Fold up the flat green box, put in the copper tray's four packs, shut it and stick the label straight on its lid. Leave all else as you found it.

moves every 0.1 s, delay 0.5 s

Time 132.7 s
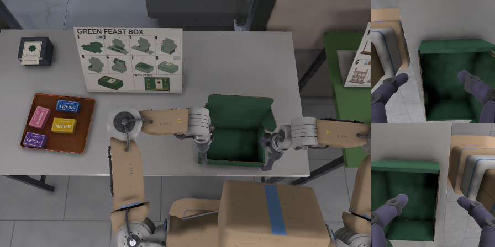C571 R570786320486599501494500400076t500453646i500546647e630702308 L515787326515599500506499600076t500547646i500454647e455702318

hold
B500505500
B500515501
B500526502
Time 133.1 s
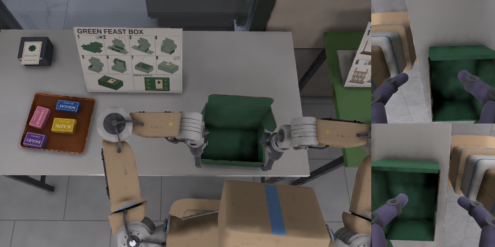C571 R570786321486599501494500400076t500453646i500546647e630702308 L513786324514599499506500600076t500547646i500454647e452701317

B500535502
R497498499 B499544503
B499551504
B499557504
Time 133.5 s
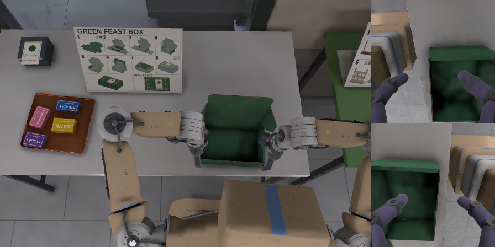C571 R569786321486599501494500400076t500453646i500546647e627702308 L511785324513599499506500600076t500547646i500454647e450701318

B500565504
B499568504
B499570505
B499568505
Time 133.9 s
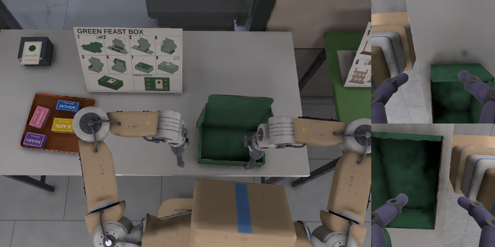C571 R549786322486599501495500400076t500453646i500546647e609702310 L491786324514599499505500600076t500547646i500454647e431701317

B499569505
B499565504
B499559504
B500552504
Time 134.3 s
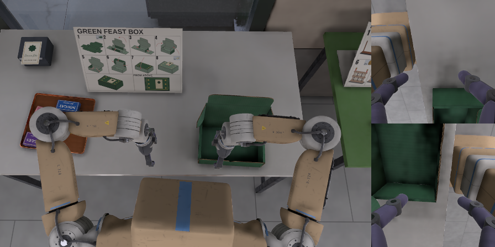C571 R519786323486599500497500400076t500453646i500546647e580702312 L462786325514599499503501600076t500547646i500454647e402701317

B500545503
B500537502
B499527502
B499517501
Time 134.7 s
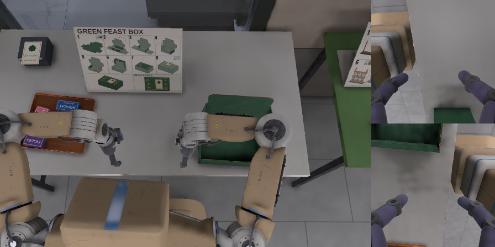C571 R490785324486599500498500400076t500453646i500546647e551702313 L433786325514599499502500600076t500547646i500454647e373701317

B500508501
B503508503
B507518508
B511530514
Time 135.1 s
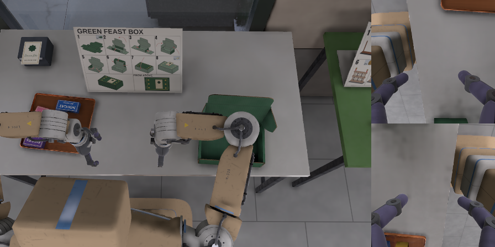C571 R474786324486599500499500400076t500453646i500546647e534702314 L416786325514599499501501600076t500547646i500454647e357701316

B515542519
B518550523
B521557525
B522560527
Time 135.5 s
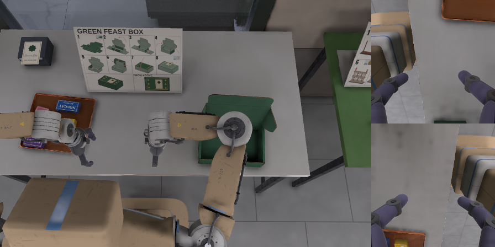C571 R469786326486599500500500400076t500453646i500546647e528702317 L412785325513599500500500600076t500547646i500454647e351701316

B521560527
B520559527
B518552524
B516545521
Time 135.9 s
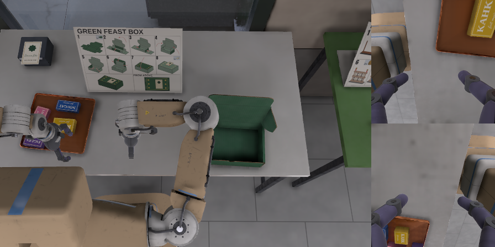C571 R442786335486599499506500400076t500453646i500546647e502702329 L384786331514599500494500600076t500547646i500454647e325701317

B513535516
B509523510
B504511505
hold
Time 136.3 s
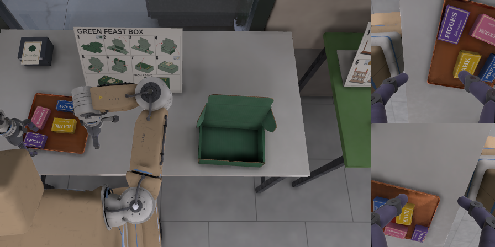C571 R410786343487599498514500401076t500453646i500546647e471702342 L353786334514599502486500599076t500547646i500454647e295701317

L503498498
hold
hold
hold
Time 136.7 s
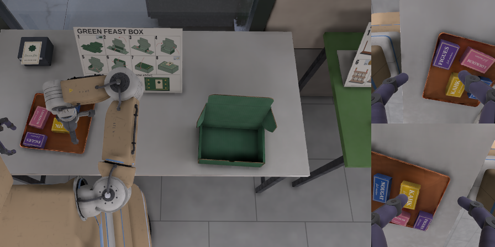C571 R395786346487599498517500402076t500453646i500546647e457702347 L339786335514599502483501598076t500547646i500454647e282701316

hold
hold
R494504503500502500500e491498500 L502503506500494500500t500501500i500501500
R486511508500505500500e483500501 L503508514500486500500t500496500i500506500
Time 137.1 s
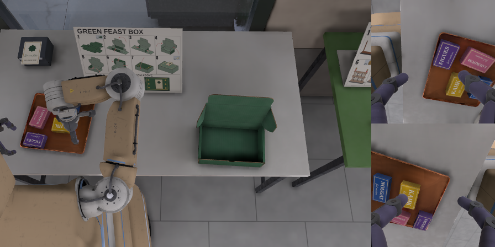C571 R396786345486599498517500402076t500453646i500546647e457702347 L339786335514599502483500599076t500547646i500454647e282701316

R475521515500508500500e473510503 L504515526500475500500t500501500i500501500
R465529521500511500500 L506520536501465500500t500495500i500508500
R461532525501513500500 L507523541501460500500t500500499i500499500
R461531523501513501500 L507523541501458500500t500500499i500498500
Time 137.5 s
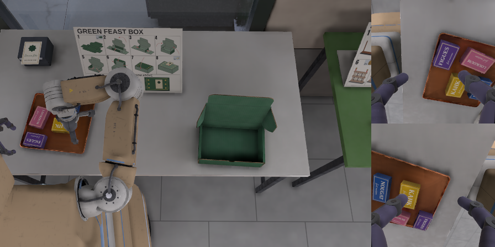C571 R395786346486599498516500401076t500453646i500546647e456702347 L340786336514599502480501598076t500547646i500454647e283702316

R470525518501510501500 L507524542501458500500t500502500
R481515511501506501500 L507522539501461501500
R491507504 L506517530501469501500
R498501500501502500500 L505510520502480501500
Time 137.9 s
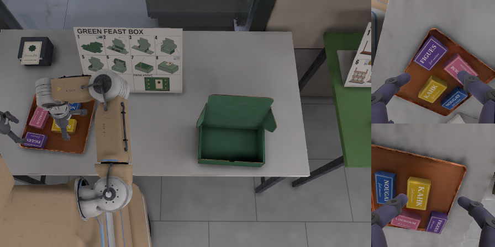C571 R382798355487599499502499400076t500453646i500546647e441709348 L342795351511599508439501579068t500544646i500459647e290709320

R500499499501501500500 L502504510502490500500
R500498499
L500499499
hold
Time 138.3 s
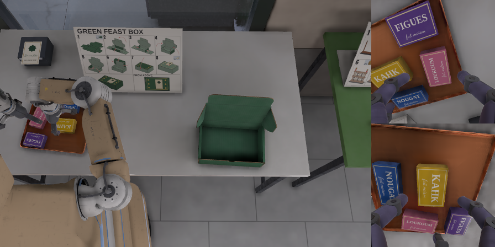C571 R372806361486599500492499400076t500453646i500546647e430715346 L344804367505599512406501535073t500546646i500456647e304717324

R501500499 L501500498
R500506499 L500506499
R499513499500499500500 L500513499
R498519499 L500519499
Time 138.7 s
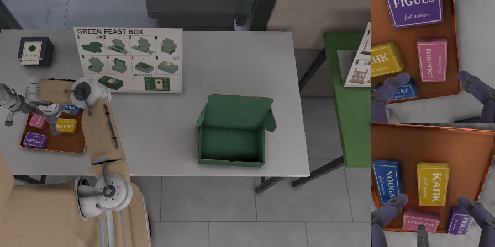C571 R372806361486599501491500400076t500453646i500546647e430715346 L345806370504599513404500527073t500546646i500456647e307719324

R498521499500499500500 L500520499
R499520498 L500519499
R500514499 L500514499
R501507499 L500508498
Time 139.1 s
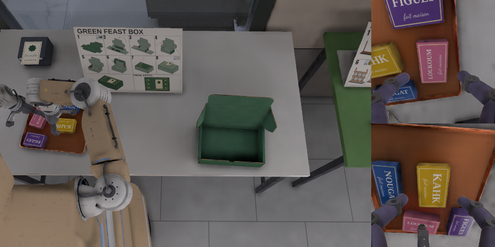C571 R372809361486599501491500400076t500453646i500546647e429717346 L345809370504599513404500527073t500546646i500456647e307721324

hold
hold
hold
hold
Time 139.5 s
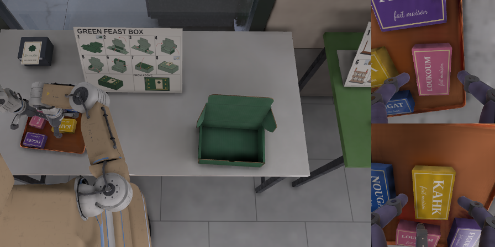C571 R371817361486599501492500400076t500453646i500546647e427723345 L345817370504599513404500527073t500546646i500456647e309726324

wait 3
Rt500511500i500488500 Lt500488500i500512500
hold
Rt500511500i500488500 Lt500488500i500512500
Rt500502499i500496499 Lt500497499i500504499
Rt500506499i500491499 L500498498t500495499i500509498
Rt500510498i500486497 Lt500491498i500515497
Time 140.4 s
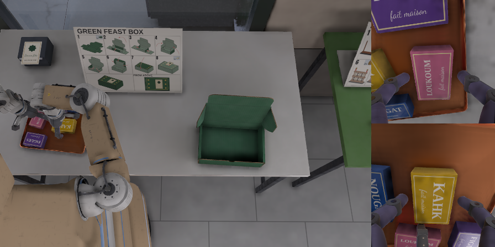C571 R372818361486599501492500400075t500454646i500546647e427723345 L345818370504599514404500527072t500545646i500456647e309727324

R500493498i500486497 L500494499t500490498
R500483498t500511498i500484497 L500486499t500489498i500515497
R503470498500499500500t500511498 L500475497
R507458496500498500500 L500463496500502500500t500489498
R517455489500496500500e523468505 L498461490500508500500e488473500
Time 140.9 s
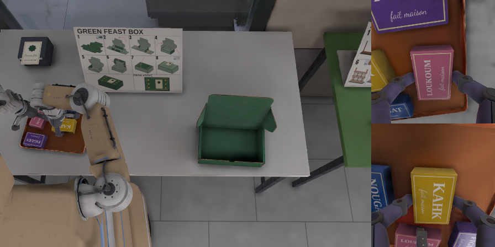C571 R372818361486599501492500400053t500464646i500534646e427723345 L345818370504599514404500527050t500534646i500467646e309727324

R532458480500492500500 L498465480500517500500
R544464473500488500500 L496473471499525500500
R548467471499487500500 L496477464499533500500
R544472474499488499500 L495479460499537500500
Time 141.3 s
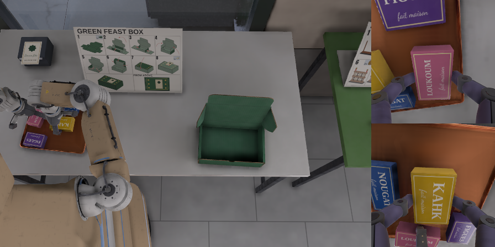C571 R373807360486599501493500400052t500465646i500533646e430716346 L345809370504599514404500528049t500534646i500468646e306721324

R531481481499491499500 L495480459500538500500
R518488488499495499500 L494481459499539500500
R508495494499498499500 L495481461499538500500
L496484468499531500500e488486492
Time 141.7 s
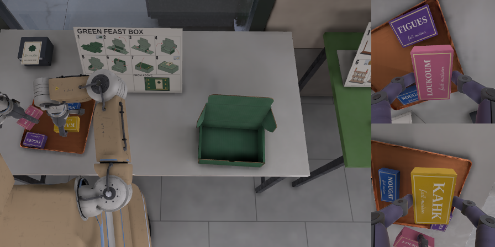C571 R389791351485599500508501400052t500465646i500533646e450704348 L343796359508599512419500559049t500533646i500468646e295711322

R500499499 L497488476499522500500e493489494
L499493485499512500500
hold
L500498498500501500500
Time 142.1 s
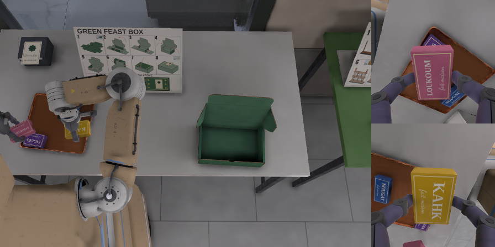C571 R398786345486599498517501401052t500465646i500533646e459700346 L341788342513599506462499593049t500533646i500468646e285705318

hold
hold
B499498500
B498492498
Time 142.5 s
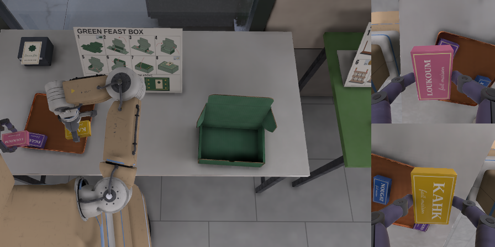C571 R398786345486599498517500401052t500465646i500533646e458701346 L340786335514599503483500599049t500533646i500468646e283702316

B495483495
B493473492
B490465491
B488458489
B486451487
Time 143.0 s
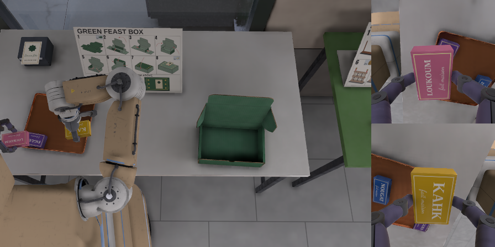C571 R399786345487599498517500401052t500465646i500533646e460701346 L341786335514599503483500599049t500533646i500468646e284702316

B484445485
B483441483
B482438483
B481435482
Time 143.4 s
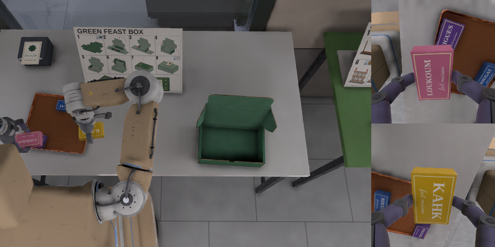C571 R416786343486599498514500401052t500465646i500533646e477701342 L359785335514599502486500599049t500533646i500468646e301702317

B481435482
B482438483
B482439484
B484443484
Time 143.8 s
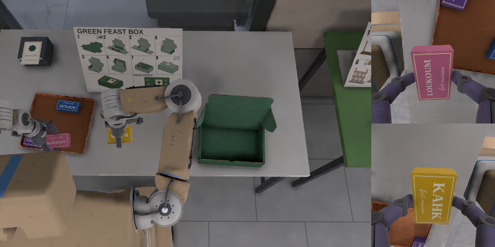C571 R445786339486599499509500400052t500465646i500533646e506700335 L387785333514599502491500600049t500533646i500468646e329702318

B485449486
B488457488
B490463490
B492472492
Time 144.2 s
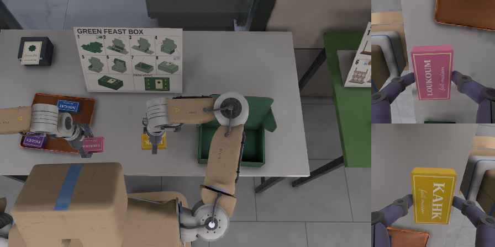C571 R477786332486599499504500400052t500465646i500533646e537701325 L419785329514599501496500600049t500533646i500468646e359702317

B494481495
B497490497
B499493499
B500487498
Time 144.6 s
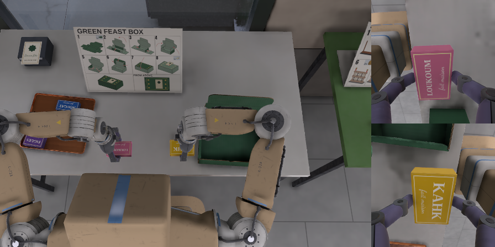C571 R500786326486599500500500400052t500465646i500533646e560701318 L442785326514599500499500600049t500533646i500468646e382702316

B499475497
B498461495
B497452494
B497443493
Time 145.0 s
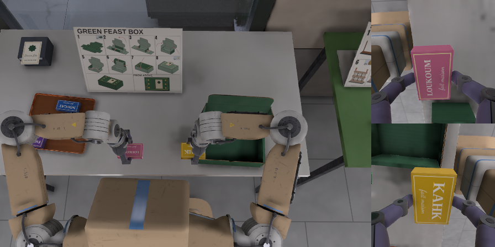C571 R507786324486599500499500400052t500465646i500533646e566701315 L449785325514599500500500600049t500533646i500468646e388702315

B497438492
B496435491
B496436491
B496439492
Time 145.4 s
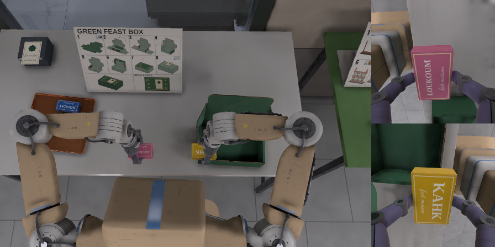C571 R523786323486599500498500400052t500465646i500533646e583701313 L465785324514599500502500600049t500533646i500468646e405702316

B497447493
B498458494
B498468495
B499481497
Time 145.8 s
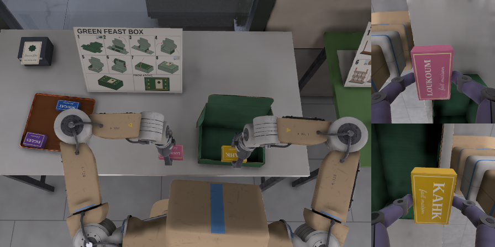C571 R552786320486599501496500400052t500465646i500533646e611701309 L493786323514599500504500600049t500533646i500468646e433702316

L498499498500500500500
hold
hold
hold
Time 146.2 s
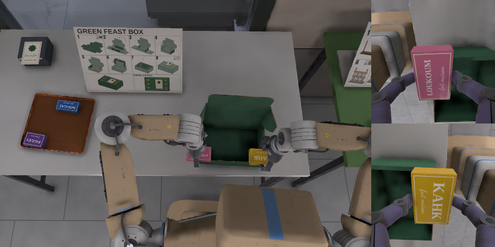C571 R573786318486599501494500400052t500465646i500533646e631700305 L514785322514599499506500600049t500533646i500468646e453702316

hold
R495501505 L506501505
R488505514 L512505513
R480510525 L521509522
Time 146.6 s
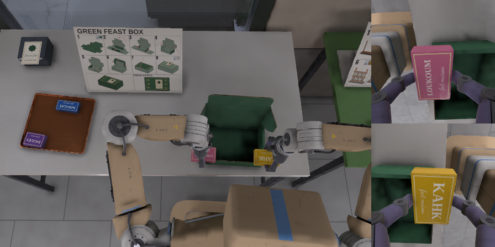C571 R574786318486599501493500400052t500465646i500533646e633700305 L516786321514599499506500600049t500533646i500468646e455702316

R475513532 L528513529
R475516531 L529516529
R477520527 L525520525
R486526518 L516526516
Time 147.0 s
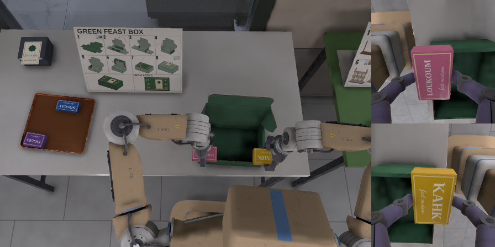C571 R572787321486599501493500400052t500465646i500533646e630701306 L518787324514599499506500600049t500533646i500468646e458703317

R494531509 L507531508
R498534503 L501534503
R499534502 L500534502
R501531501 L500531501
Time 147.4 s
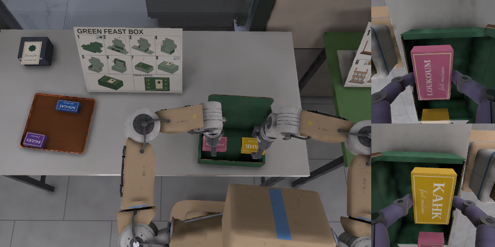C571 R562794334486599500494499400052t500465646i500533646e616707310 L530794336513599498506501600049t500533646i500468646e473708318

R500525500 L500525501
R500517499 L500517500
R500510499 L499510499
hold
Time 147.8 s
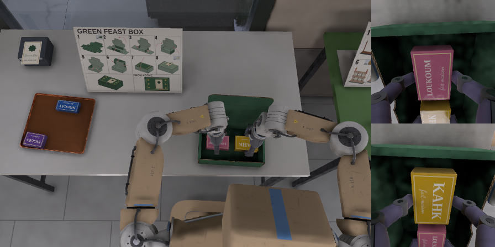C571 R560809337486599500494500400052t500465646i500533646e612717311 L532809339514599499506500600049t500533646i500468646e477717319

hold
hold
hold
hold
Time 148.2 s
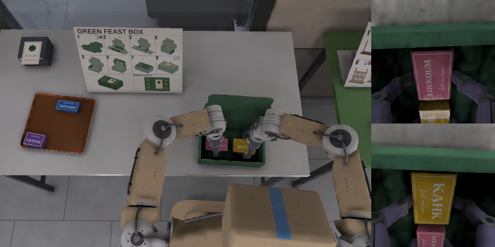C571 R560818338486599501494500400052t500465646i500533646e610723311 L532818339514599499506500600049t500533646i500468646e479723319

hold
R501499498
L500499498
hold
R500498499
hold
Rt500508499i500489498 Lt500492498i500511498
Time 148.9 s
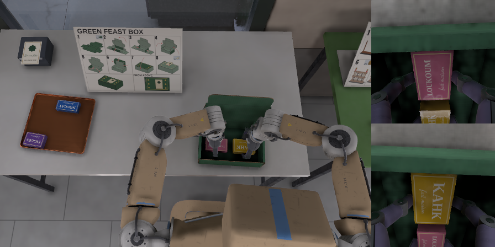C571 R560818338486599501494500400052t500465646i500533646e611723311 L531818340514599499506500600049t500533646i500468646e478723319

Rt500503500i500496500 Lt500497500i500504500
Rt500499500i500501500 Lt500501500i500499500
Rt500497500i500503500 Lt500503500i500497500
Rt500495500i500505500 Lt500505500i500495500
Rt500492500i500509500 Lt500507500i500493500
Rt500495500i500507500 Lt500504500i500495500
Ri500504500
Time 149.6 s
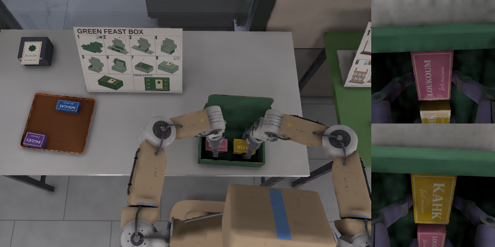C571 R560818338486599501493500400054t500463646i500535647e611723311 L532818339514599499506500600051t500535646i500466647e478724319

hold
hold
R500497499 L500497499
R500489498 L500488498
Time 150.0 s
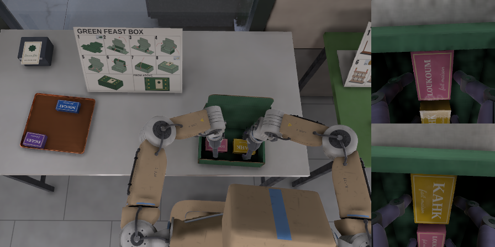C571 R560818338486599501493500400069t500456646i500542647e611723311 L532818339514599499506500600064t500541646i500460647e478724319

R500477497 L500477497
R500463496 L499463496
R501454494e507469498 L498453494e494468500
R506454488e514468497 L492454488
R513459479 L484460481
R522466468 L472467471
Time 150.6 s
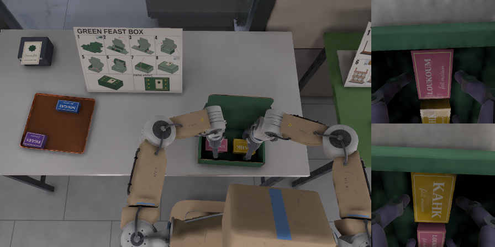C571 R560815337486599501493500400070t500456646i500543647e612720311 L532815339514599499506500600065t500541646i500460647e477721319

R528471460 L465471464
R525479465 L470478468e466483493
R517486476499499500500 L479486477e481481492
R509493487 L489493488
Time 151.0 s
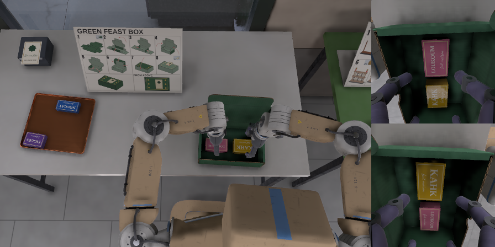C571 R562797334486599502493501400070t500456646i500543647e619707310 L529797336514599500506499600065t500541646i500460647e470708318

R503497495
hold
R500499499
hold
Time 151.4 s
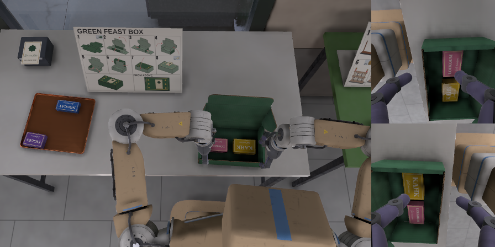C571 R572787320486599502494501400070t500456646i500543647e632701305 L517786323514599500506499600065t500541646i500460647e456700316

hold
L501499498
hold
hold
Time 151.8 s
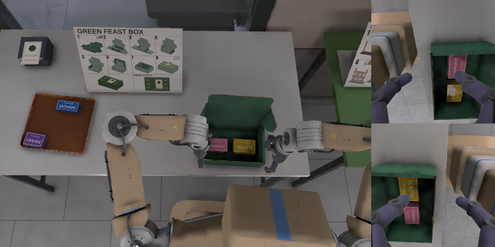C571 R574786318486599501494500400070t500456646i500543647e633701305 L515786322514599499506500600065t500541646i500460647e455699315

hold
B500503500
B500512501
B500524503
B501537505
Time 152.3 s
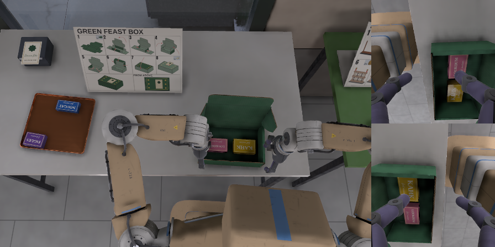C571 R574786318486599501494500400070t500456646i500543647e633701305 L516786322514599499506500600065t500541646i500460647e456699315

B501548507
B501556508
B500562509
B500565509
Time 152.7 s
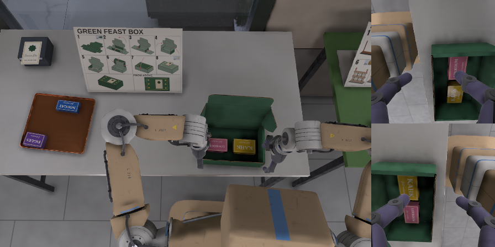C571 R569786319485599501495500400070t500456646i500543647e627701306 L511786322513599499506500600065t500541646i500460647e450699315

B501565509
B501561509
B501555508
B500546507
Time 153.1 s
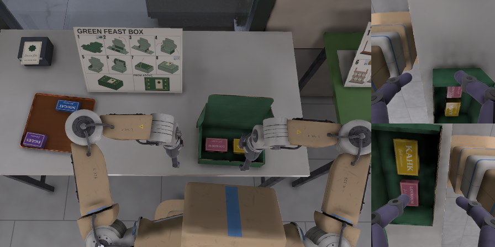C571 R544786321486599501497500400070t500456646i500543647e603701309 L486786323514599500504500600065t500541646i500460647e426699315

B500535505
B500522503
B501511501
B502507502
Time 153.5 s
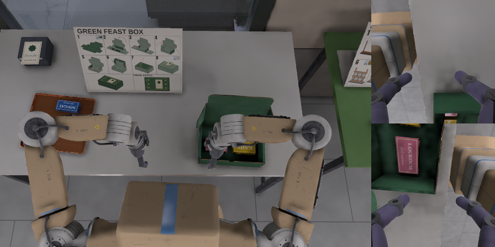C571 R515786323486599500499500400070t500456646i500543647e576701312 L457786323514599500501500600065t500541646i500460647e398699313

B504512504
B507522506
B511532509
B514541512
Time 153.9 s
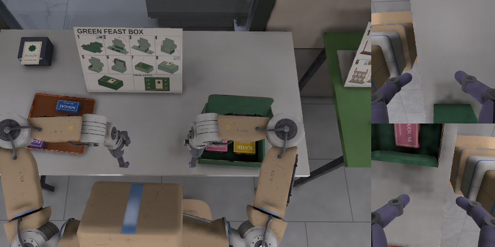C571 R504786323486599500500500400070t500456646i500543647e565701313 L446786323514599500500500600065t500541646i500460647e387699313

B516547514
B518553516
B520559518
B521563519
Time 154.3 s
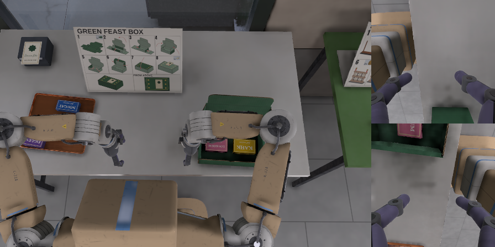C571 R494786326486599500502500400070t500456646i500543647e553701318 L436786325514599500498500600065t500541646i500460647e376699314

B521565519
B521566519
B522567520
B521564519
